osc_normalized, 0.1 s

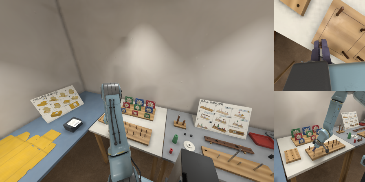R 412 -391 90, 31 -36 -88, -76 -65 0, 6. Base. Camera -29 99 817, 30 -82 -50, -94 -34 0

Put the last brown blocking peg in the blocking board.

[0.000, 0.000, -0.009, 0.000, 0.000, 0.000, 1.00, 0.000, 0.000, 0.000]
